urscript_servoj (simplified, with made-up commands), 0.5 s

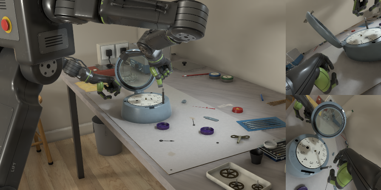R joints 72 67 -103 126 24 -49 49, 424 -236 136, 16 -19 -97, 85 53 4, 10, tips 17 29 106, 18 65 108, 7 44 74, -10 40 66, -21 39 60. L joints 49 40 -96 98 -13 -25 92, 449 45 26, 16 -34 -93, -83 47 -31, 3, tips 17 -34 107, 18 -60 107, 6 -43 74, -10 -40 66, -21 -39 59. Torso joints 471. Base. Camera -638 -989 554, 74 59 -33, 61 -79 -4
right: servoj([1.2515, 1.1717, -1.7918, 2.2017, 0.4247, -0.8639, 0.8513])
right: rq_move(227)
right: set_thumb([0.017, 0.029, 0.106])
right: set_index([0.018, 0.065, 0.108])
right: set_middle([0.007, 0.044, 0.074])
right: set_ring([-0.010, 0.040, 0.066])
right: set_little([-0.021, 0.039, 0.060])
left: servoj([0.8585, 0.7041, -1.6840, 1.7187, -0.2313, -0.4398, 1.6133])
left: rq_move(248)
left: set_thumb([0.017, -0.034, 0.107])
left: set_index([0.018, -0.060, 0.107])
left: set_middle([0.006, -0.043, 0.074])
left: set_ring([-0.010, -0.040, 0.066])
left: set_little([-0.021, -0.039, 0.059])
set_torso([0.471])
set_base([0.000, 0.000, 0.0000])

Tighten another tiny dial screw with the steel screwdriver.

right: servoj([1.3258, 1.1992, -1.8109, 2.0931, 0.7589, -0.7000, 0.8051])
right: set_index([0.017, 0.066, 0.108])
left: servoj([0.8575, 0.7039, -1.6834, 1.7180, -0.2324, -0.4394, 1.6135])
left: rq_move(247)
left: set_middle([0.006, -0.043, 0.073])
